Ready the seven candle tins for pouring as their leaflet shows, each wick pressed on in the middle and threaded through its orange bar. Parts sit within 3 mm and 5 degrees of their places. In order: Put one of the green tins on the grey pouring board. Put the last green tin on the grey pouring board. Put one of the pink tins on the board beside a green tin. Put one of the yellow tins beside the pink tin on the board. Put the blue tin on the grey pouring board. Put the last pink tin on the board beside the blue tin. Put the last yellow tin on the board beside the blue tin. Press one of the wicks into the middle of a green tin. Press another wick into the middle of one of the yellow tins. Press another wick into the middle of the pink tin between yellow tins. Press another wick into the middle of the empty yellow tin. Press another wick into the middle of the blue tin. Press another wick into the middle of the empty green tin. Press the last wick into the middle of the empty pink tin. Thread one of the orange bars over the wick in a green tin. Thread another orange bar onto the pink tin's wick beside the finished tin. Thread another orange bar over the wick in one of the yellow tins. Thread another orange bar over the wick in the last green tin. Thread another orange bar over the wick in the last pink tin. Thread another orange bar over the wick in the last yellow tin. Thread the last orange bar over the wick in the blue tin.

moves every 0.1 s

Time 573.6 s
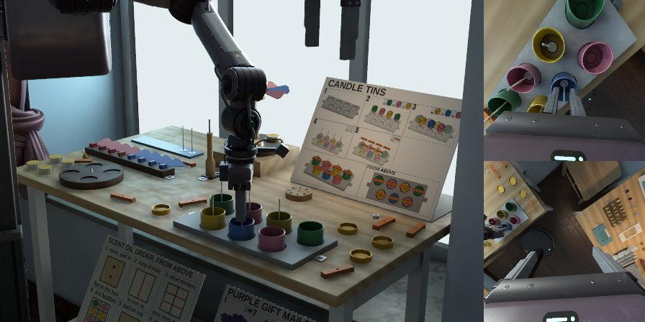C518 R533547518500600500533500406110e458468504 L500654619500600500495500400020e470543673

hold
hold
hold
L499488501
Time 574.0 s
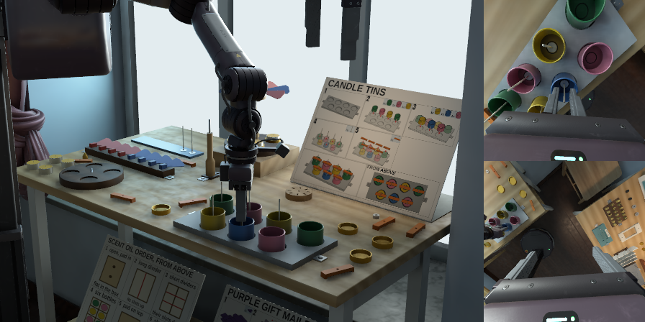C518 R534547518500600500533500406110e458468504 L500654619500600500495500400020e470543673

L498476501
L498469502
L498466506
L498465520
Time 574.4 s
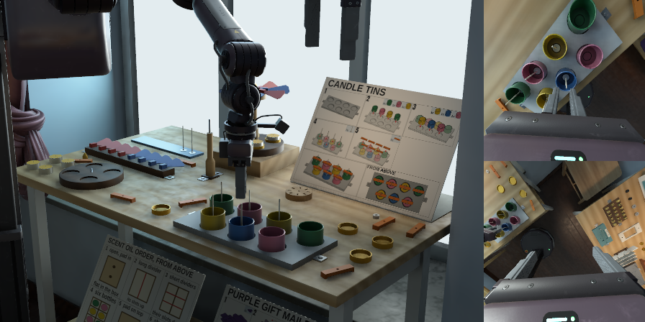C518 R533547518500600500533500406110e458468504 L500642620500600500495500400020e470535677

L497467533
L496472544
L495476549
L494480550
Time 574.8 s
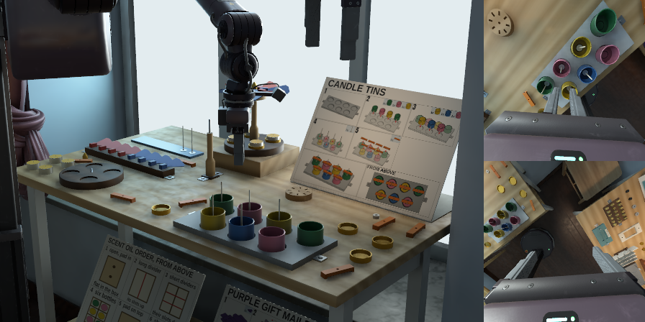C518 R533547519500600500533500406110e458468504 L499629638500600500495500400020e464526694

L494482550e477481535
L493483551
L493483551
L493485552
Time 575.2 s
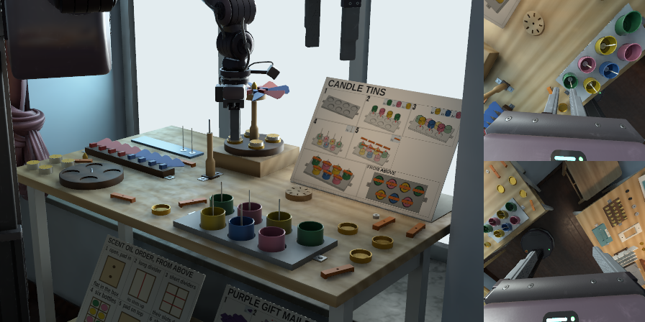C518 R533547518500600500533500406110e458468504 L496620663500600500495500400020e452518710

L493485552
L492485552
L491485552
L491486551e471491516
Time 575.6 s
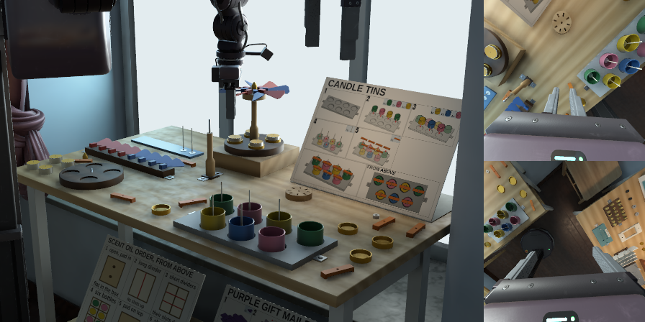C518 R533547519500600500533500406110e458468504 L492614686500600500495500400020e437515721

L491486551e472491513
L490486551
L490487552
L490487552
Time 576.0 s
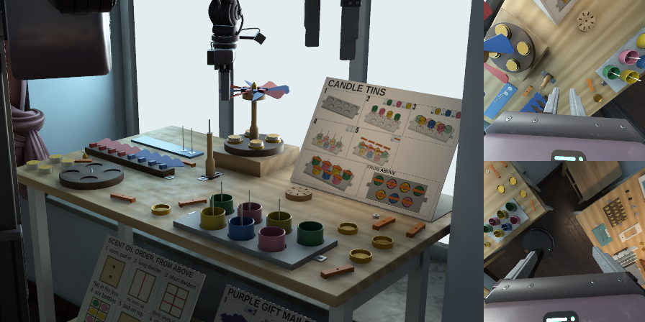C518 R533547519500600500533500406110e458469504 L488608709500600500495500400020e423512727

L489488552
L488490552
L489490552e487498503
L488492551e493496501
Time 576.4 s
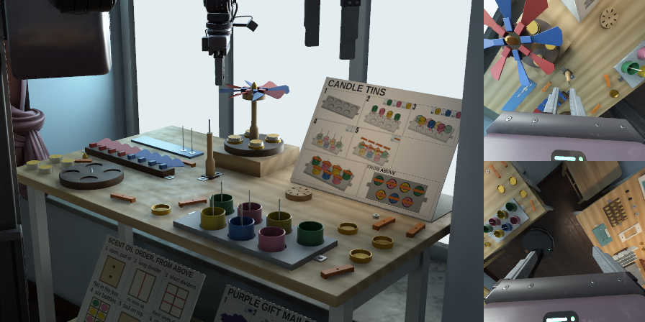C518 R533547519500600500533500406110e458469504 L484604730500600499495499400020e414512729

L487494551
L486498551
L484502551
L481509549
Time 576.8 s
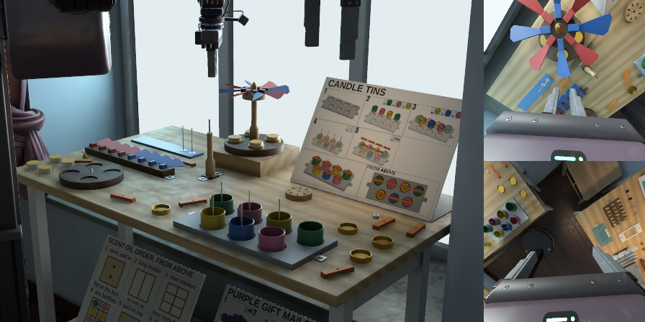C518 R533547519500600500533500406110e458469504 L477604756500600499495499400020e411512730

L480515545
L477524539
L475532532e502520502
L473537526e500524502
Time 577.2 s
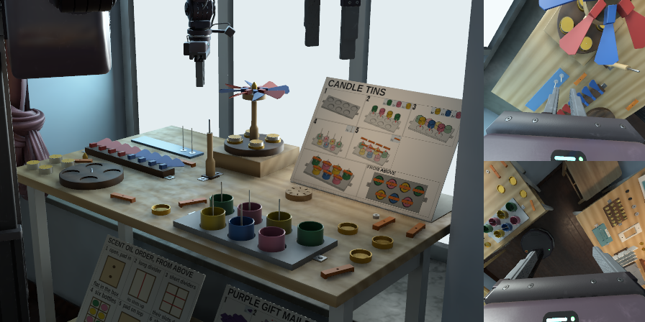C518 R533547519500600500533500406110e458468504 L467616772500600499495499400020e412518730

L472540520e499524502
L474540515e499524500
L476537511e501520500
L482528507e502513498
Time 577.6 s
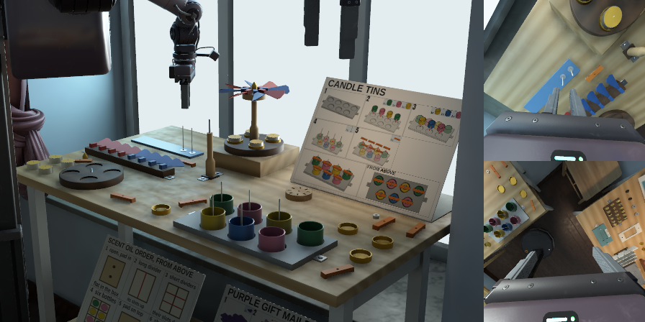C518 R533547519500600500533500406110e458469504 L456634779499600500495500400020e411528730

L488518503
L494508501
hold
hold
hold
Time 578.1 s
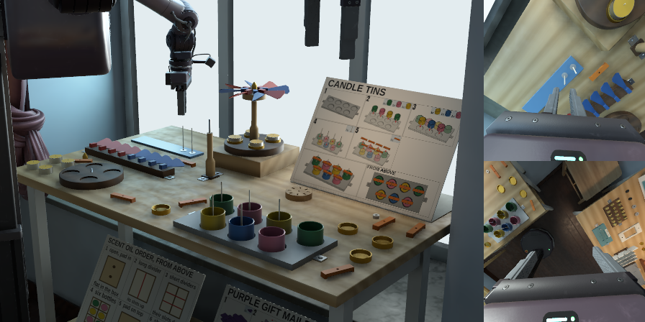C518 R533547519500600500533500406110e458469504 L454637780500600500495500400020e411530730

hold
hold
L499499498
L500499497
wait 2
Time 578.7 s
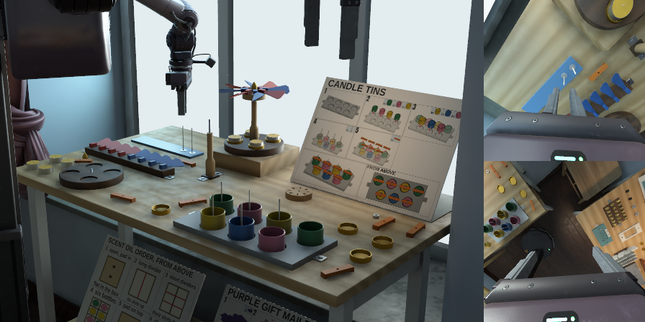C518 R533547519500600500533500406110e458469504 L454637779500600500495500400020e411530730

hold
L499510499
L499522499
L499528499500501500500
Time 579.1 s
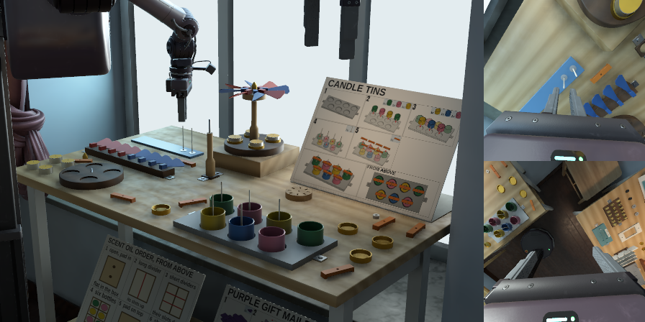C518 R533547519500600500533500406110e458469504 L454644779500600500495500400020e413533730

L499529500
L499523499
L499515498
L499506499
